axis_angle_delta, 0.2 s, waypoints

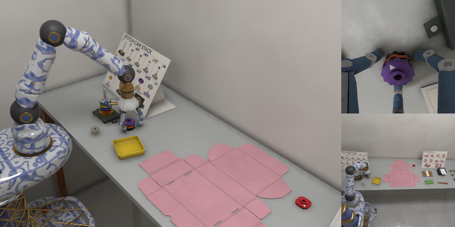R 444 -146 796, 0 -1 -100, 87 49 0, 66, tips 0 -41 147, 35 20 147, -35 20 147. Base. Camera -276 -1291 1719, 54 64 -54, 77 -63 2

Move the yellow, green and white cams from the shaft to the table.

position: 0.0 0.1 3.0; rotation: 1.00 0.03 0.01 0.5; gripper: 6.7; thumb: 0.0 0.1 0.0; index: 0.1 0.0 0.0; middle: 0.0 0.0 0.0
